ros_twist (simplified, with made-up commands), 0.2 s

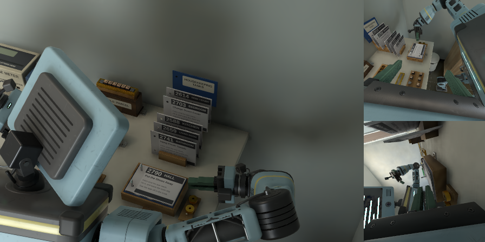R 420 -330 64, -7 99 -10, -1 -10 -100, 7. L 365 61 255, -2 -84 -54, -98 11 -14, 110. Base. Camera -530 -492 1295, 69 14 -71, 20 -98 0

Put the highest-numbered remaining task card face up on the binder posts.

right_twist: {linear: {x: 0.029, y: -0.006, z: 0.026}, angular: {x: -0.08, y: -0.41, z: 0.04}}
right_gripper: {position: 0.014}
left_twist: {linear: {x: 0.000, y: 0.000, z: 0.000}, angular: {x: 0.00, y: 0.00, z: 0.00}}
left_gripper: {position: 0.110}
cmd_vel: {linear: {x: 0.000, y: 0.000}, angular: {z: 0.00}}
